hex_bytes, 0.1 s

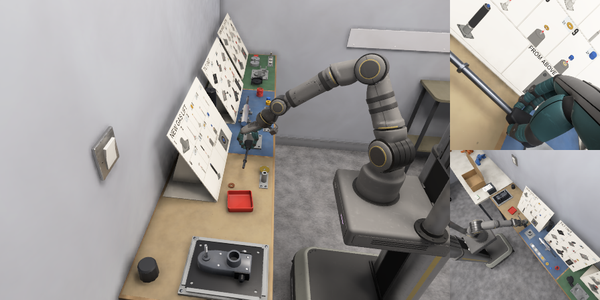R 97 745 1007, 0 100 0, -98 0 22, 19, tips 13 22 105, 21 52 105, 6 57 105. Base. Camera 807, 1 61 80, 100 -1 0

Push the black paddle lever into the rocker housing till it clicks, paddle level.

8E07FC7B28008017F3F19800800800800800800800800800800800800
